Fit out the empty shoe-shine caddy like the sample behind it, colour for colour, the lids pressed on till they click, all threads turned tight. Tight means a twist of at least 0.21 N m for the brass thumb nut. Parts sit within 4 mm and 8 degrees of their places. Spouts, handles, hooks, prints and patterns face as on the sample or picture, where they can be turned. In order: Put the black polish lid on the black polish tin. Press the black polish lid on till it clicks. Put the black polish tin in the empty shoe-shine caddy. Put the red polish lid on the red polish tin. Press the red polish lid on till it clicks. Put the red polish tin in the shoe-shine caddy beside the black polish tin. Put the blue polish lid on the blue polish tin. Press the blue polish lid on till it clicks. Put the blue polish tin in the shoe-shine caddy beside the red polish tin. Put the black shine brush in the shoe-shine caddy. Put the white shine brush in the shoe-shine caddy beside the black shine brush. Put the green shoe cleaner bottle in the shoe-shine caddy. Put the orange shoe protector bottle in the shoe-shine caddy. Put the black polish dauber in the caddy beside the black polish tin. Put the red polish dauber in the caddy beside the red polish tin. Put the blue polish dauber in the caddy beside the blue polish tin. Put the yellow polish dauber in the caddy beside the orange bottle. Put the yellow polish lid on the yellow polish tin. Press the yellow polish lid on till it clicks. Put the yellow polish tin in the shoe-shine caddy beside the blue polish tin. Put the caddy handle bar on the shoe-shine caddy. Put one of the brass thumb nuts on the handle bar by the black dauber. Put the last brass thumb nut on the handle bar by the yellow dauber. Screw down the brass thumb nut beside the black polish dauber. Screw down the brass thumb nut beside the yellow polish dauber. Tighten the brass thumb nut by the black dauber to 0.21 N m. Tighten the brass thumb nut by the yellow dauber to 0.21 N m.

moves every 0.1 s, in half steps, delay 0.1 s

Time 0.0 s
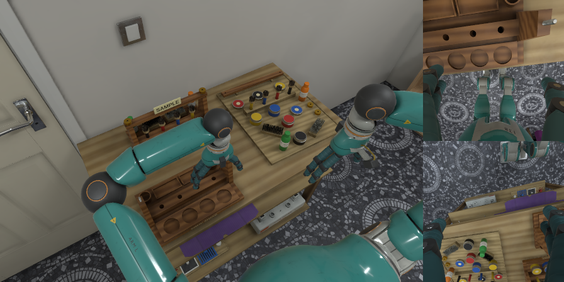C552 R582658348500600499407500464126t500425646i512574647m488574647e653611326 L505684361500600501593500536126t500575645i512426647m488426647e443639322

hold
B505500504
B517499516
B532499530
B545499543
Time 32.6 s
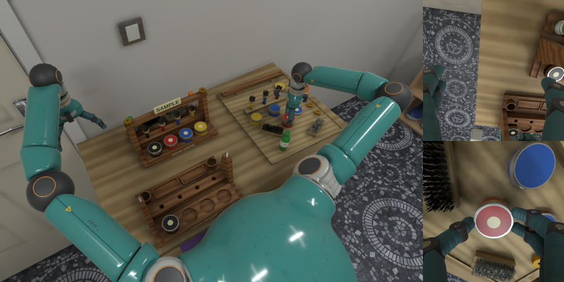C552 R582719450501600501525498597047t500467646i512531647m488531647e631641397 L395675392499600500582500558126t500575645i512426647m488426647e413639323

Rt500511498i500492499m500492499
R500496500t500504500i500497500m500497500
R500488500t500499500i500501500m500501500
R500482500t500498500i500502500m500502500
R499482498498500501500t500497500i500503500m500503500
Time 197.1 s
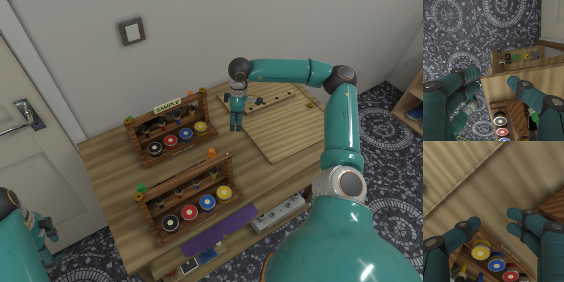C552 R524694421501600497487497401034t500474646i512525646m488526646e598639413 L404675302500600500468500595036t500527645i512474647m488474647e450639248

R597522575502474499500
R599522574502476499500
R598520572500476500500
R599520571500476500500e557524481
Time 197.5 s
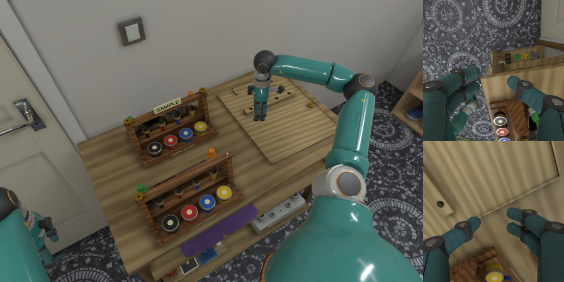C552 R545699437501600498506498400034t500474646i512525646m488526646e614644410 L404675302500600500468500595036t500527645i512474647m488474647e450639248

R601520569502476499500e553524479
R601522567502476499500
R604522564502478499500
R604520564501480502500
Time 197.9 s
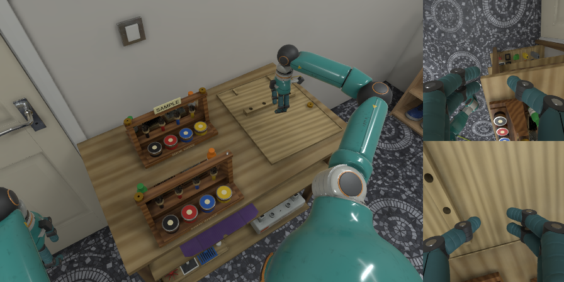C552 R570704453501600499525499403034t500474646i512525646m488526646e625649406 L404675302500600500468500595036t500527645i512474647m488474647e450639248

R605520563501482502500
R607520562502482499500e516510491
R604520558502482499500e509508495
R598518554500486500500e500506500
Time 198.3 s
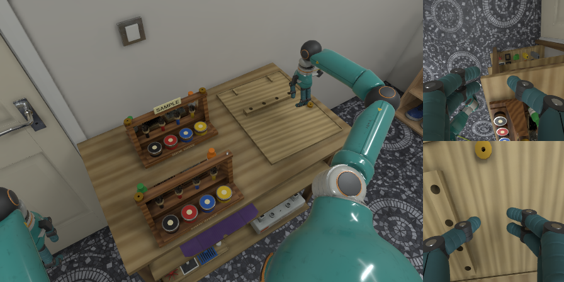C552 R593708467500600499538499408034t500474646i512525646m488526646e630650403 L404675302500600500468500595036t500527645i512474647m488474647e450639248

R590516547500488500500e492504506
R568512537502492499500
R546508524503494500500
R523504512
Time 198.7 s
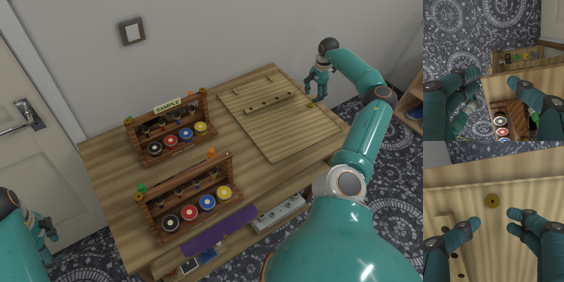C552 R609711475500600499544500410034t500474646i512525646m488526646e629651403 L404675302499600500468500595036t500527645i512474647m488474647e450639248

hold
hold
hold
R498518501
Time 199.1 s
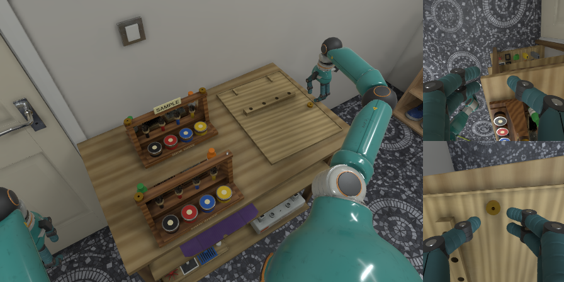C552 R612712477500600500546500411034t500474646i512525646m488526646e629651404 L404675302500600500468500595036t500527645i512474647m488474647e450639248

R498536501
R498548501
R498550501
R500542500
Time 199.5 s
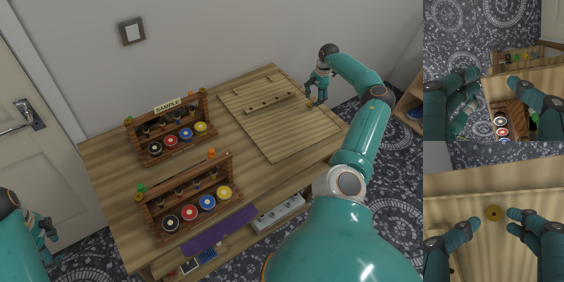C552 R612720477500600500546500411034t500474646i512525646m488526646e628651404 L404675302499600500468500595036t500527645i512474647m488474647e450639249

R500528500
R500514500
hold
hold
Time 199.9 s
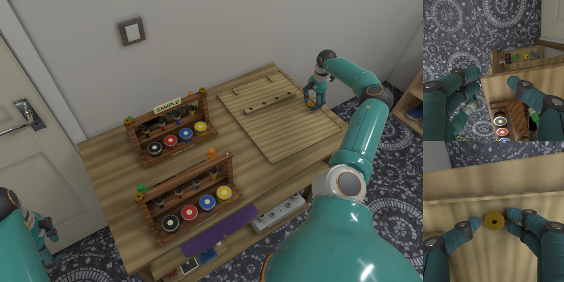C552 R612725477499600500545500411034t500474646i512525646m488526646e627652405 L404675302499600500468500595036t500527645i512474647m488474647e450639249

hold
R501504502497500497500t500505500i500496500m500496500 L511490509500490500500
R501504502493500495500 L525482523500476500500
R498502501t500505500i500496500m500496500 L545484541500450500500
Rt500505500i500496500m500496500 L558492553500426500500
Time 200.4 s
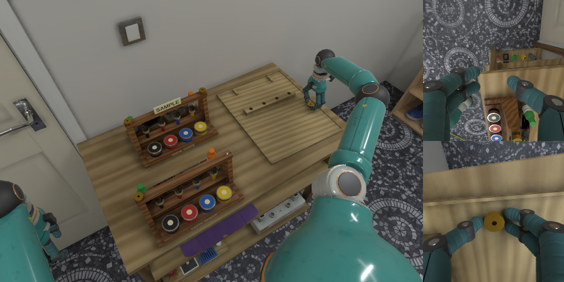C552 R612725477502600497545497411027t500478646i512522646m488523646e624651406 L408673306499600500456500590036t500527645i512474647m488474647e451638249

Rt500505500i500496500m500496500 L562500555499410498500
Rt500505500i500496500m500496500 L559504555497402500500
Rt500501500i500496500m500496500 L557506552497398500500
Rt500502499i500499500m500499500 L555506550500398500500
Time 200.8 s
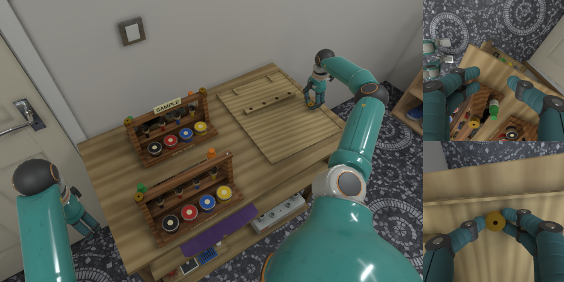C552 R612725477501600497545497411021t500481646i512519646m488520646e624651407 L419673316500600499414500552036t500527645i512474647m488474647e452636253

R501500502t500507497i500496498m500496498 L553506547500398500500
R497494500t500514495i500492497m500492497 L554506549500398500500
R486482496500494500500t500517493i500488496m500488496 L555506550500398500500
R473472486500484500500 L557506552500400500500
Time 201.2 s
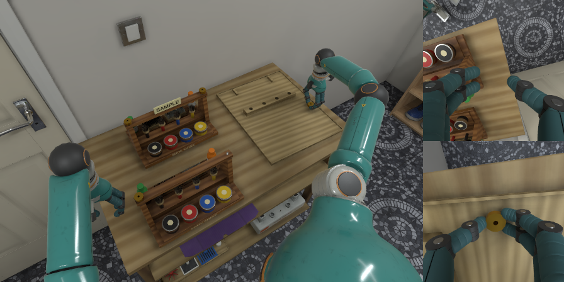C552 R612725477502600497545497411018t500483645i512518646m488519646e624651407 L431674326500600499402499479036t500527645i512474647m488474647e454635259

R446464473500468500500i500488496m500488496 L558508553500406500500e518488537
R420460461500450500500 L560508552500414500500e521484537
R405462452500434500500 L550506544500436500500
R402464446498422501500 L536506533500458500500
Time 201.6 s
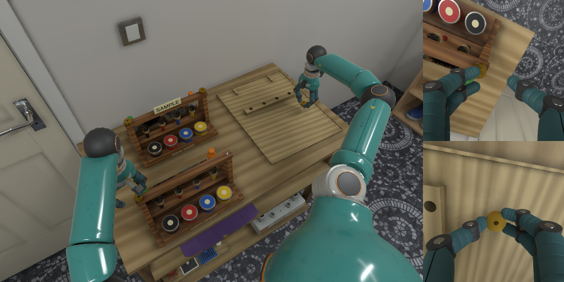C552 R598717471502600499569497428017t500484645i512518646m488519646e628651404 L445676339500600500442499418036t500527645i512474647m488474647e458632266

R409468446497418500500 L518504519502480499500
R416470448497418500500 L507500505502494499500
R423472450498416501500e492504506
R429474450498416501500
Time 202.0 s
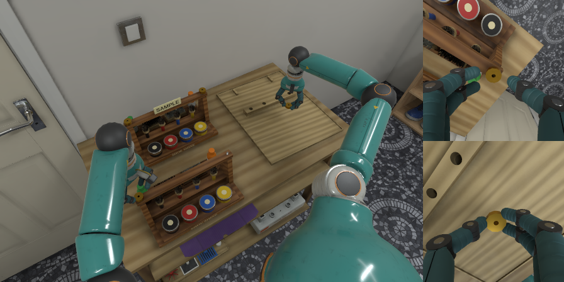C552 R581710461503600500596497473017t500484645i512518646m488519646e627649404 L449676342500600500454500411036t500527645i512474647m488474647e460632270

R432476450498418501500
R436476449499418498500
R439476449499418498500
R440476448497416500500
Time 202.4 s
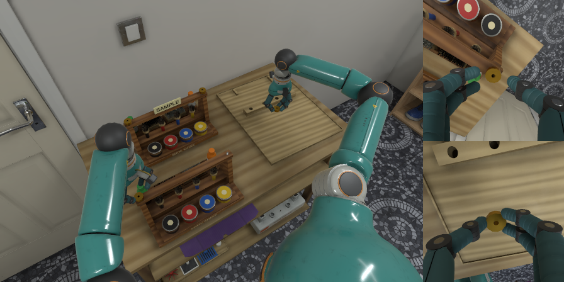C552 R565704448503600502591496542017t500484645i512518646m488519646e625649406 L449676342500600500454500411036t500527645i512474647m488474647e460632270

R443476448498416501500e479496510
R445476447498418501500e478500511
R446476446498418501500
R445476444498418501500
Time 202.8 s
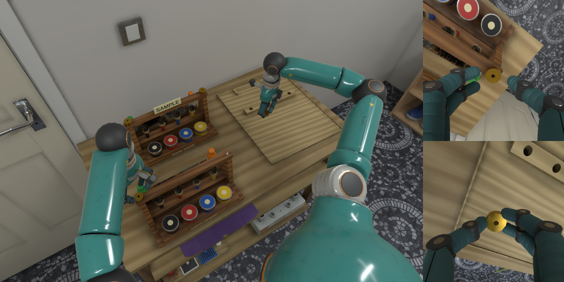C552 R552699437501600503549497587017t500484645i512518646m488519646e621648408 L449676342500600500454500411036t500527645i512474647m488474647e460632270

R447476443499416498500
R448476439499416498500
R449474436500418500500
R448474432498418501500
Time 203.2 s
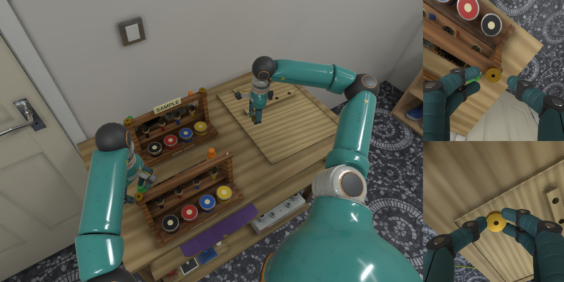C552 R541694424500600503489497599017t500484645i512518646m488519646e615645410 L449676342500600500454500411036t500527645i512474647m488474647e460632270

R448472429498416501500
R447472425499416498500
R445468416499416498500
R442468410498420501500e439466502
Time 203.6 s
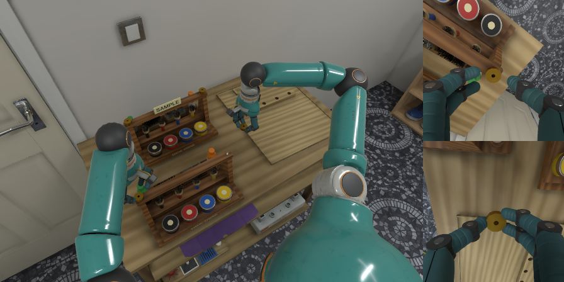C552 R529688409498600503433497574017t500484645i512518646m488519646e606641412 L449676342500600500454500411036t500527645i512474647m488474647e460632270

R445468407498428501500e435462497
R451468411500438500500e435462495
R463478429500456500500
R476486453498474501500
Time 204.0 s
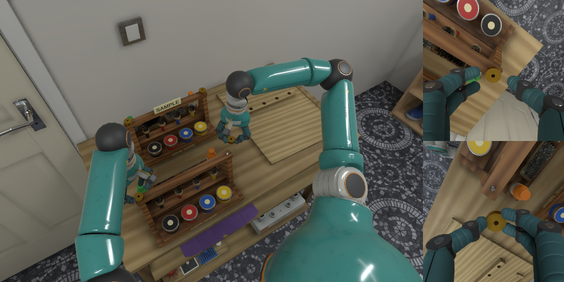C552 R518681390497600501405497532017t500484645i512518646m488519646e592633412 L449676342500600500454500411036t500527645i512474647m488474647e460632270

R489494478497488500500
hold
hold
hold
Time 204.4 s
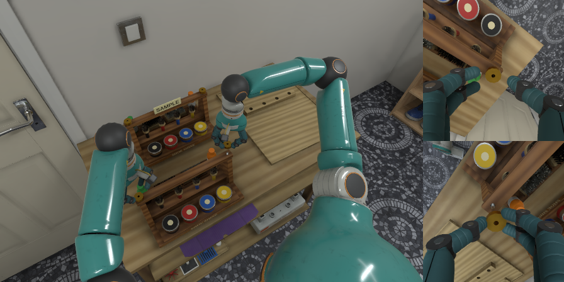C552 R516680385497600500403497524017t500484645i512518646m488519646e587631411 L449676342500600500454500411036t500527645i512474647m488474647e460632270

R500498500
R499500496500500503500 L496506501t500498500i500501500m500501500
R501506489500500506500 L490516501t500493498i500505499m500505499
R501510486500500506500 L488526502t500497500i500502500m500502500
R501514489498500504500 L491532502t500492498i500507499m500507499
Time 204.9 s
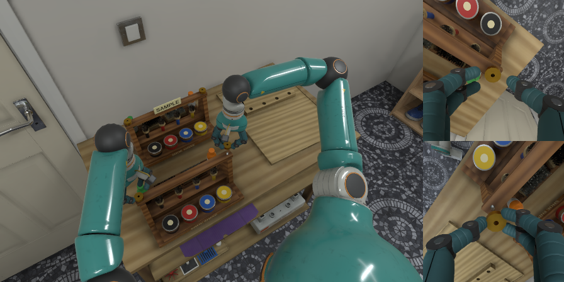C552 R516680385496600500403496524017t500484645i512518646m488519646e588631412 L448677342500600500454500411035t500526645i512475646m488475646e460633270

R501514492t500514495i500487496m500487496 L496532501t500502501i500499500m500499500
R500514497 L498526501
R500512500 L500516500i500497501m500497501
R500514500 L500508500
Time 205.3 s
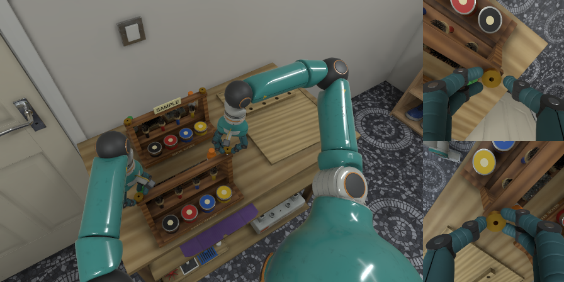C552 R516683382493600499403494524017t500484645i512517646m488518646e588632412 L447684342500600500454500411026t500522645i512478646m488478646e458636270

R500510500
hold
R501500502501500502500
hold
